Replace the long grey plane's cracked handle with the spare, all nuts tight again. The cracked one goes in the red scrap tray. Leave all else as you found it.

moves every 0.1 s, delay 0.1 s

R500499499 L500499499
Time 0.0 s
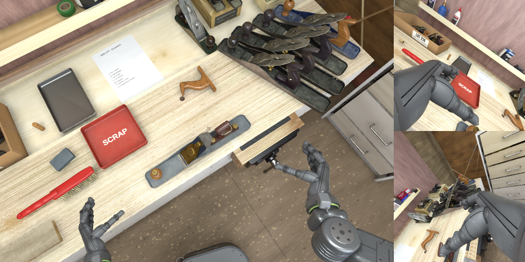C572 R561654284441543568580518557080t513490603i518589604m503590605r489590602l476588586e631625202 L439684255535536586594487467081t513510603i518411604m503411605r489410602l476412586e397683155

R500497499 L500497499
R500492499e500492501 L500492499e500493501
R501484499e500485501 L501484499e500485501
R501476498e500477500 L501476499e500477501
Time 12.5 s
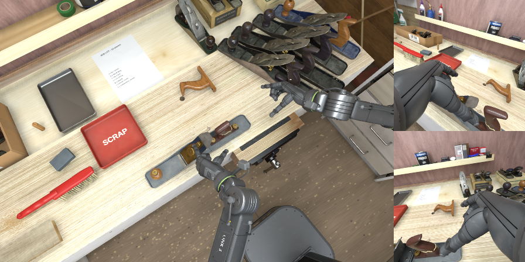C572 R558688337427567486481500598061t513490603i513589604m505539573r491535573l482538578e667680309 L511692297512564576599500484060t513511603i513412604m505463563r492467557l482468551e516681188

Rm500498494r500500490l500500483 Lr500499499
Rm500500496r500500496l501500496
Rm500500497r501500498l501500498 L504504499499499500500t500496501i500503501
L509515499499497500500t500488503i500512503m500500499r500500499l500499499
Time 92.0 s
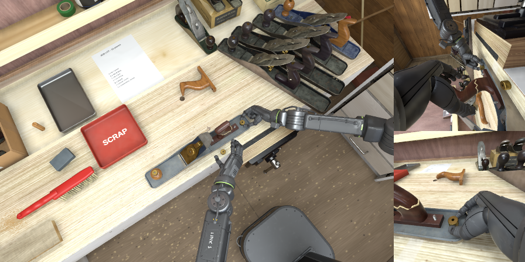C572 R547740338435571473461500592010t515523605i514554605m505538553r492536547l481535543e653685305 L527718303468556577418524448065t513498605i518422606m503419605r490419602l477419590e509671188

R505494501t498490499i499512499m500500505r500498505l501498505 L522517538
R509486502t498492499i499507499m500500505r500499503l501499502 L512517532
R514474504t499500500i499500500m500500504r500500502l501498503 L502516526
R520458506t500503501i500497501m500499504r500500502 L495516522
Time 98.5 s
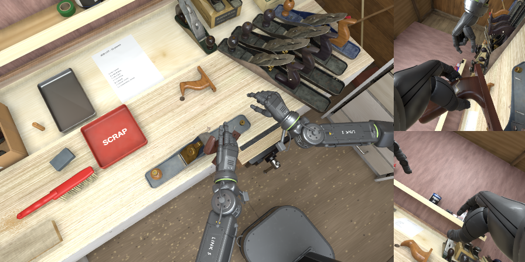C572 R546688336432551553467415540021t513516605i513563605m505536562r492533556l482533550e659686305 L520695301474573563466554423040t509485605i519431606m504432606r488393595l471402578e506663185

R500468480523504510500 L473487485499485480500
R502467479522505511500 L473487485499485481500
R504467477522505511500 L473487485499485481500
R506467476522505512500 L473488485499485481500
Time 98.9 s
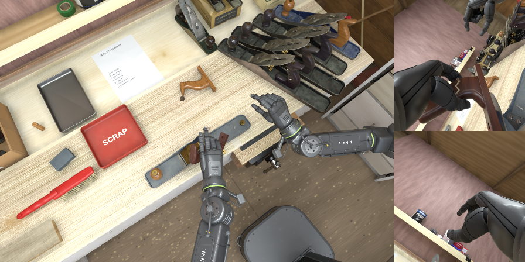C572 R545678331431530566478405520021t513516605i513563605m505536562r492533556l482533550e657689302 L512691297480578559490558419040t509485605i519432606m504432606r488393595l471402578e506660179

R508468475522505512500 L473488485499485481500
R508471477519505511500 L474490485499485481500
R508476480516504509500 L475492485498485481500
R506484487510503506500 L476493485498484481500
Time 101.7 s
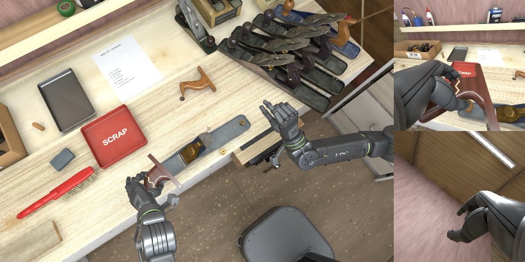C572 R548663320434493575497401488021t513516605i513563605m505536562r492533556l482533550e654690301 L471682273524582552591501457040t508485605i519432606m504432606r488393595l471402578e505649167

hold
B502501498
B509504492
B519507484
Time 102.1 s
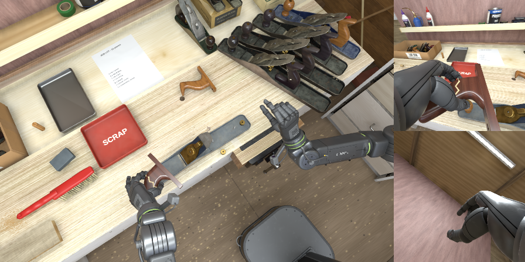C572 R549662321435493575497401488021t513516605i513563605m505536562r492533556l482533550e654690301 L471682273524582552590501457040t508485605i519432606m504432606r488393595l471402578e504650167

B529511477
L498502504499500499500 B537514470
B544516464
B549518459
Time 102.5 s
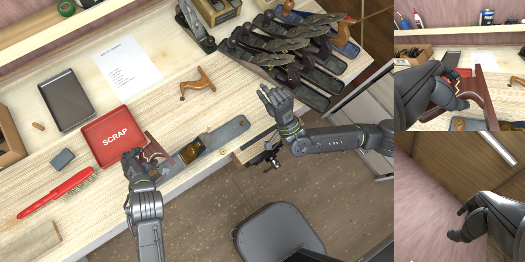C572 R546663335441493580496401489021t513516605i513563605m505536562r492533556l482533550e650690306 L466682294528582550587500450040t508485605i519432606m504432606r488393595l471402578e493650183

B552519457
B552519457
B551518458
B547517461
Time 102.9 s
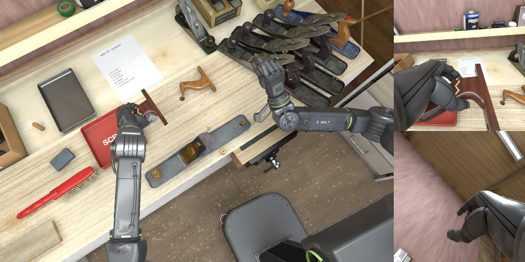C572 R545663356450494586494401489021t513516605i513563605m505536562r492533556l482533550e645690316 L460682324534582546581500441040t508485605i519432606m504432606r488393595l471402578e473650214

L503498498 B542515466
B534513472
B526510478
B516506486
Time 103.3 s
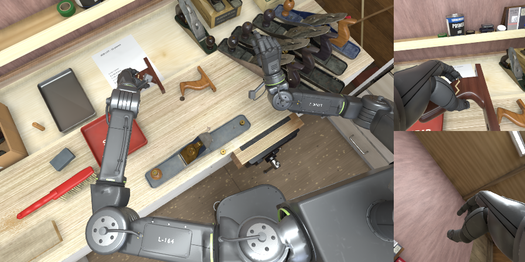C572 R546663377460494591493401490021t513516605i513563605m505536562r492533556l482533550e641690325 L458682354539582542574500432040t508485605i519432606m504432606r488393595l471402578e459649241

hold
hold
hold
hold
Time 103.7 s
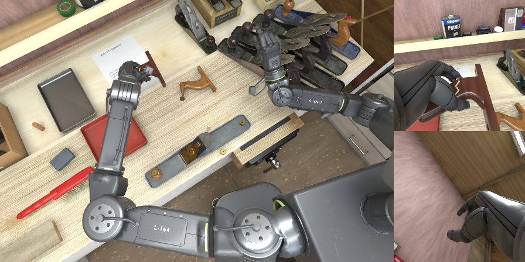C572 R547662379461493592493401490021t513516605i513563605m505536562r492533556l482533550e641690327 L459681358539582541572500431040t508485605i519432606m504432606r488393595l471402578e457649247

hold
hold
hold
hold
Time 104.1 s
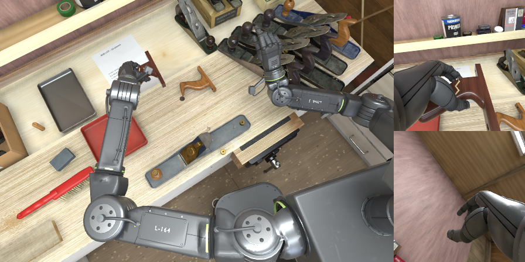C572 R546663380461494592493401490021t513516605i513563605m505536562r492533556l482533550e640690327 L458682358540582541573500431040t508485605i519432606m504432606r488393595l471402578e457650248

L502499497
L498506495499501499500
L493515492498501498500
L485529485497502497500
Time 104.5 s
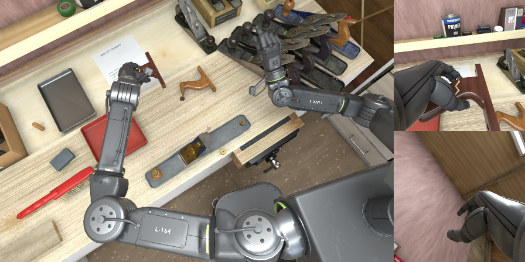C572 R547663379461493592493401490021t513516605i513563605m505536562r492533556l482533550e640690327 L458683357540582541572499431040t508485605i519432606m504432606r488393595l471402578e457650247

L478540478497502496500
L471548472497502495500
L467549468498500496500
L463546465498498497500
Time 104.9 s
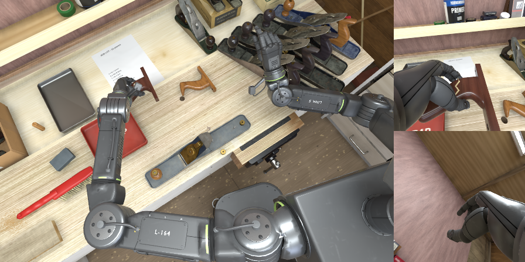C572 R547663379461493592493401490021t513516605i513563605m505536562r492533556l482533550e640690327 L450697350546581537570493429040t508485605i519432606m504432606r488393595l471402578e457651243

L461543463499497499500
L458539462500495501500
L458537461500494503500
L460536462500494505500
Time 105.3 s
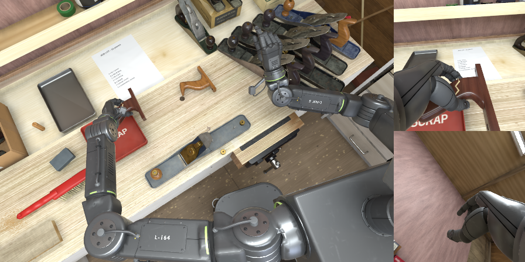C572 R547663379461493592493401490021t513516605i513563605m505536562r492533556l482533550e641690327 L437712338545581538573491432040t508485605i519432606m504432606r488393595l471402578e457653237

L465535466499494505500
L476532475499495504500
L487526486
L496516494
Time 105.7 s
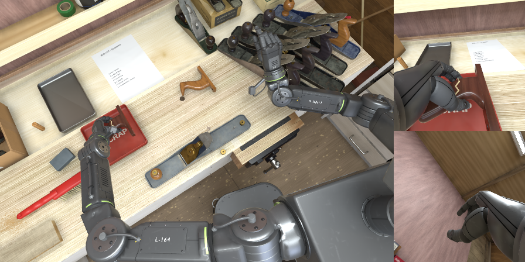C572 R547663379461493592493401490021t513516605i513563605m505536562r492533556l482533550e641690327 L426723328540583540577494436040t508485605i519432606m504432606r488393595l471402578e457656234

L500507497
L501501498
hold
hold
hold
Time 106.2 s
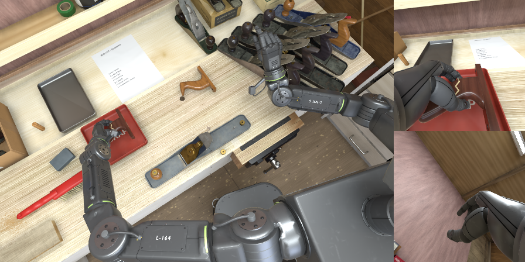C572 R547663379461493592493401490021t513516605i513563605m505536562r492533556l482533550e641690327 L424727327538583540578495437040t508485605i519432606m504432606r488393595l471402578e458658235

hold
hold
L502498500
hold
L502498500
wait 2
L501505498
L501512497501499501500
L500521496
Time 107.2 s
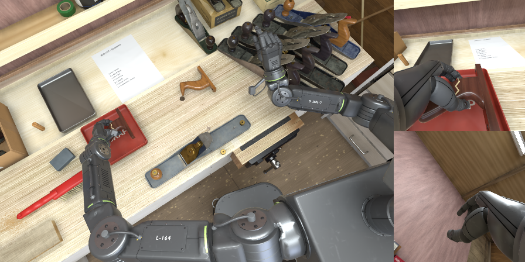C572 R547663379461493592493401490021t513516605i513563605m505536562r492533556l482533550e640690327 L424727327538583540578495437040t508485605i519432606m504432606r488393595l471402578e458658235

L500525496
L500523497500499501500
L501518498
L501511498
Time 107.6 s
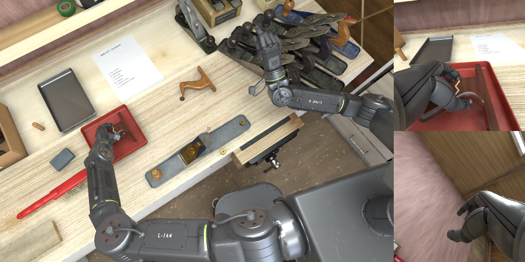C572 R547663379461493592493401490021t513516605i513563605m505536562r492533556l482533550e640690327 L424735326537583541578496438040t508485605i519432606m504432606r488393595l471402578e459663236

L501507499
hold
Lt507472493
Lt509472493
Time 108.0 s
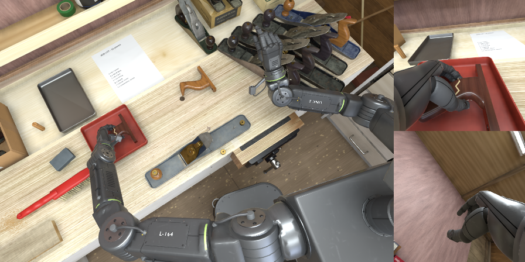C572 R547662379461493592493401490021t513516605i513563605m505536562r492533556l482533550e640690327 L424738326537583541579496438040t508485605i519432606m505433606r488393595l471402578e460665237

Lt509472493
Lt506472493
Lt501471492m499511498
Lt500513499i500490500m501487500
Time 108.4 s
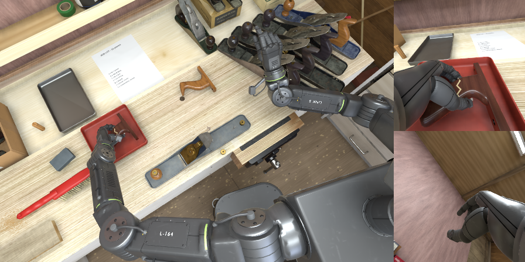C572 R547663379461493592493401490021t513516605i513563605m505536562r492533556l482533550e640690327 L424738326536583542579497438040t514486606i519432606m505434605r488393595l471402578e460666237

Lt499523497i501485499m501482499
Lt499527496i501482498m501480500
Lt498516497i501493499m500479498
Lt498501500i500504501m499484498r499500499
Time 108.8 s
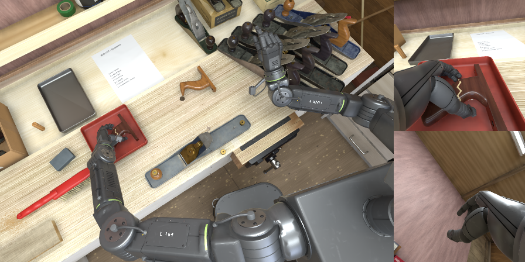C572 R547663379461493592493401490021t513516605i513563605m505536562r492533556l482533550e640690327 L424738326536583542579497438073t513504604i519418605m506420605r488393595l471402578e460666237

Lt499493501i499509501m497494499r498500499
Lt500492502m497501501
L502500499i500504500m498501501r497501500
Lr497501501
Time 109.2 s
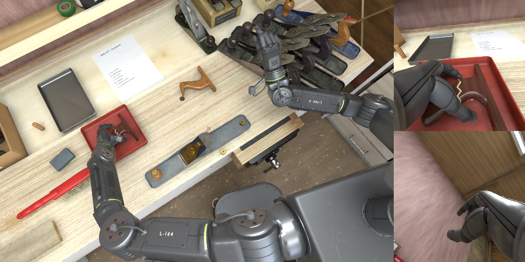C572 R547663379461493592493401490021t513516605i513563605m505536562r492533556l482533550e640690327 L424739326536583541579497438076t511504604i519424606m505406603r488393594l471402578e460666237

Lr498501502
Lt500499500m498501500r499501502
Lm498500500r500502503
Lm498499500r501503502
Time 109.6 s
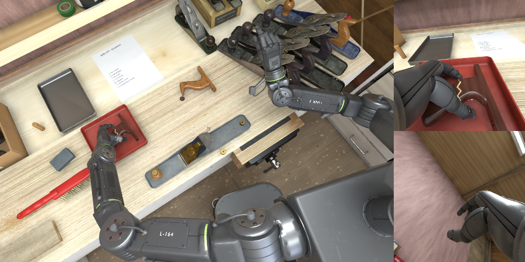C572 R547663379461493592493401490021t513516605i513563605m505536562r492533556l482533550e640690327 L424738326536583542579497438073t512501605i519425606m505406604r487392594l471402578e460666237

Lm498498500r502503502
L502500499t501499500i498500500m499507502r502520507l504507506
L500496497t501497500i498501500m499513502r502525507l506516511
L498490495i499501499m499516501r500526505l505518511
L496482491t500497500m500512500e495485494
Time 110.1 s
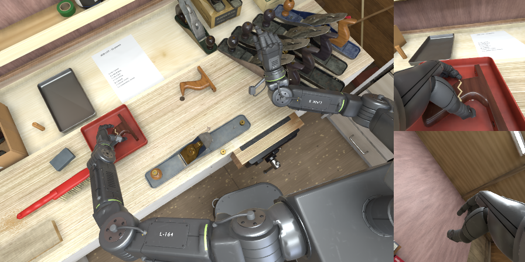C572 R547663379461493592493401490021t513516605i513563605m505536562r492533556l482533550e640690327 L423738326536584542579497438068t512500605i518425606m504412605r491403599l474408583e460665237

L493473489t500497500m500505500r499513501l501507503
L492457489m500505500l500505502
L496449492500501500500t500490500i500507500m500503500
L509459505499505500500t500501500i500500501m500502500l500502501
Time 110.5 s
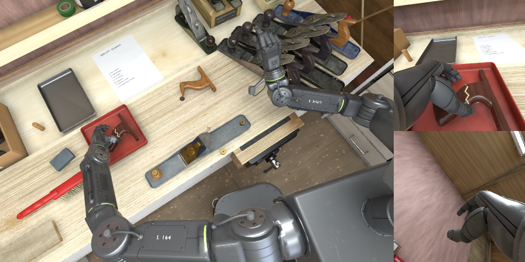C572 R547663379461493592493401490021t513516605i513563605m505536562r492533556l482533550e640690327 L421730323536583541579496438058t513496605i518426605m503423605r490425602l477422590e458659234

L523479519498510500500t500491500i500505501m500503500
L537498534497514501500t500504500i500497500m500501500
L545509542497517501500
L550511546497518503500
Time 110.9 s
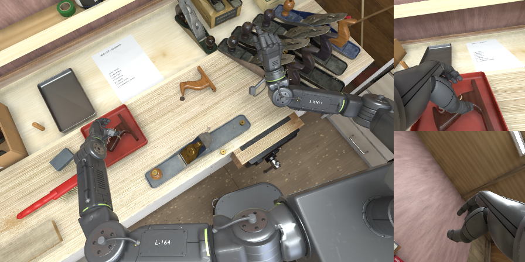C572 R547662379461493592493401490021t513516605i513563605m505536562r492533556l482533550e640690327 L426721327540584536573495432049t513490605i518430606m504427605r490426602l477424591e457655234

L553510547497519504500
L555506547498519505500
L555503547498520506500e510513543
L555499547498520507500
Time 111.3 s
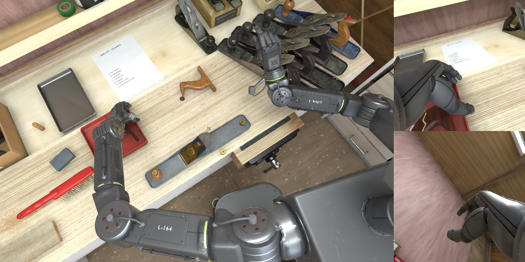C572 R547663379461493592493401490021t513516605i513563605m505536562r492533556l482533550e640690327 L443725343543587524556495418056t512495605i518427605m504427605r490426602l477424591e459662246

L555495546498520509500
L556491546498520511500
L557487545499520512500
L556483543499520513500
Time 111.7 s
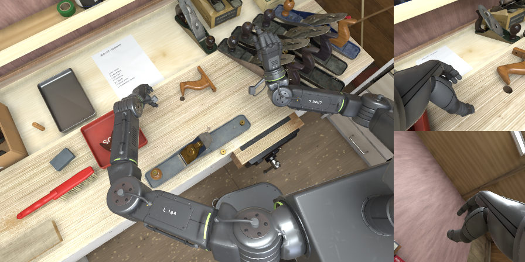C572 R547663379461493592493401490021t513516605i513563605m505536562r492533556l482533550e640690327 L461725359539591511536496407056t512495605i518427605m504427605r490426602l477424591e463665260

L555481541500520514500e521494546
L552483538500519514500e522491544
L546489533500517513500e524495540
L532505522500511510500e521502529
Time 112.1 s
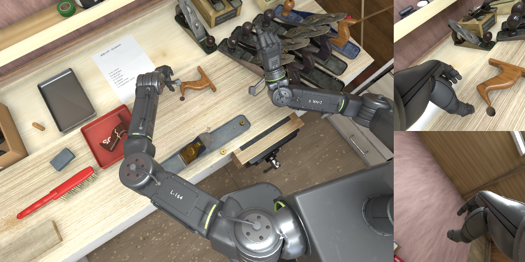C572 R547663379461493592493401490021t513516605i513563605m505536562r492533556l482533550e640690327 L479720373526597503513499401056t512495605i518427605m504427605r490426602l477424591e470663275

L518519511
L507519503501502502500
hold
hold
